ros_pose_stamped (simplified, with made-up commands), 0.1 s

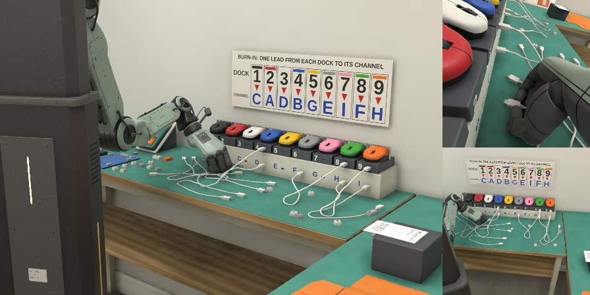R 538 -291 -2, 25 -25 -93, -71 -70 0, 2, tips 22 41 129, 24 71 131, 8 53 90, -13 48 79. Base. Camera -1298 -671 552, 95 20 -24, 21 -98 0
pose: {position: {x: 0.5377, y: -0.2915, z: -0.0020}, orientation: {x: 0.907, y: -0.380, z: 0.168, w: 0.070}}
gripper: {position: 0.0017}
thumb: {thumb_x: 0.0221, thumb_y: 0.0412, thumb_z: 0.1286}
index: {index_x: 0.0242, index_y: 0.0713, index_z: 0.1306}
middle: {middle_x: 0.0081, middle_y: 0.0527, middle_z: 0.0898}
ring: {ring_x: -0.0134, ring_y: 0.0482, ring_z: 0.0794}
base: {forward: 0.0000, left: 0.0000, turn_left: 0.000}

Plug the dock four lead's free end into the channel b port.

pose: {position: {x: 0.5377, y: -0.2916, z: -0.0023}, orientation: {x: 0.907, y: -0.380, z: 0.168, w: 0.070}}
gripper: {position: 0.0000}
thumb: {thumb_x: 0.0236, thumb_y: 0.0510, thumb_z: 0.1236}
index: {index_x: 0.0262, index_y: 0.0609, index_z: 0.1251}
middle: {middle_x: 0.0082, middle_y: 0.0522, middle_z: 0.0868}
ring: {ring_x: -0.0134, ring_y: 0.0482, ring_z: 0.0764}
